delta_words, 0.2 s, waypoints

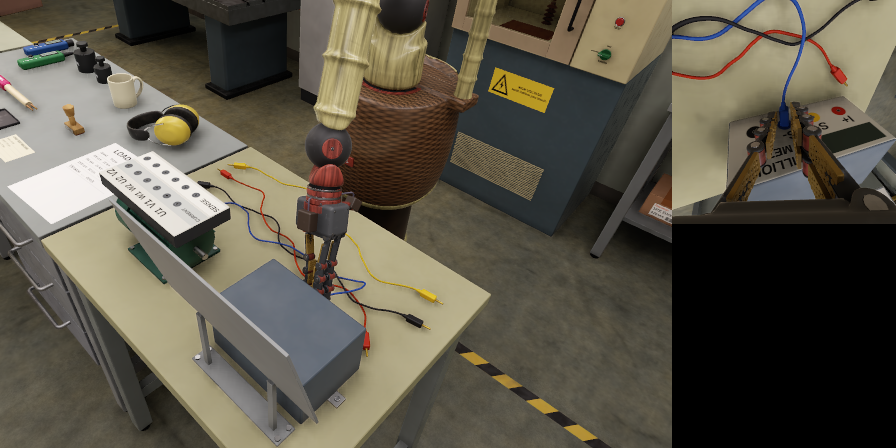R 11 690 612, -3 91 -41, 70 -28 -65, 19. Camera 757, 5 65 76, 100 -7 0

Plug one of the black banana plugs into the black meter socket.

R right 10 up 30 away 10 ccw 5 tipleft 1 open 11
